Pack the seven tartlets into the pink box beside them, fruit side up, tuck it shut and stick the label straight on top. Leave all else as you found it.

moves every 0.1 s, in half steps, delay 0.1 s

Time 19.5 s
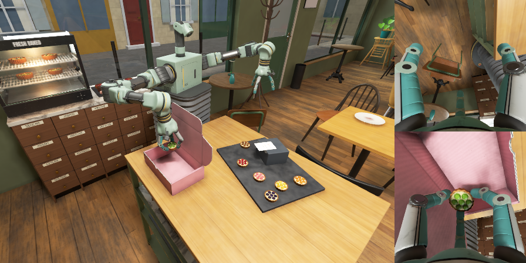C533 R471638441513599510408508539045t500472646i527515646m473516646e402583472 L605616568500600500438500421142t500582647i571459647m429459647e598569638

hold
R500496504
R502494505
hold
R501496503
hold
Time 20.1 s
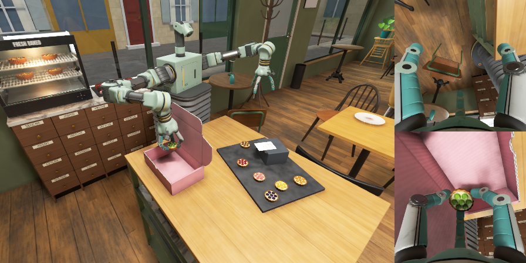C533 R471638441513599510408508539045t500472646i527515646m473516646e403583472 L605616568500600500438500421142t500582647i571459647m429459647e598569638

hold
R502524505
R505552509
R507578512
R507584512
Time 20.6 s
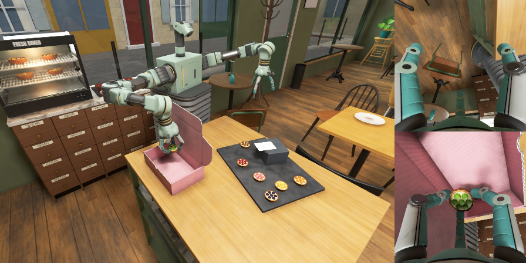C533 R472646442513599510408508539045t500472646i527515646m473516646e403585471 L605616568500600500438500421142t500582647i571459647m429459647e598569638

R507578512
R506564510
R505548509
R504536506
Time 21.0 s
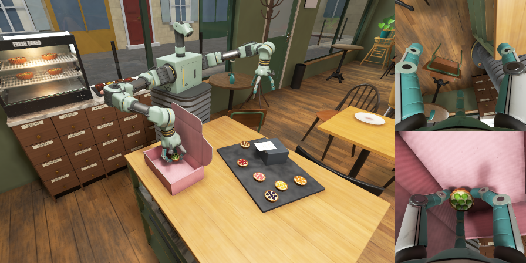C533 R473658444513599511408508539045t500472646i527515646m473516646e404587471 L605616568500600500438500421142t500582647i571459647m429459647e598569638

R502520505
Ri494498498m504496498
hold
hold
